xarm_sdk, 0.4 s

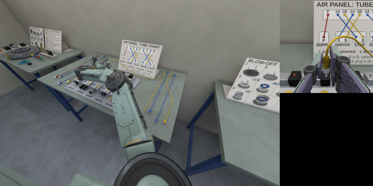R 864 505 979, 97 -16 -15, -17 -99 0, 12. Base. Camera 235 25 1352, 69 21 -69, 30 -95 0
arm.set_servo_cartesian([864.2, 504.8, 978.7, -179.5, -81.3, -10.1])
arm.set_gripper_position(87)
base.move(0.0, 0.0, 0.0)

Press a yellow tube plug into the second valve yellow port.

arm.set_servo_cartesian([868.4, 504.8, 927.5, -180.2, -82.2, -8.9])
arm.set_gripper_position(0)
base.move(0.1, 0.1, 0.0)
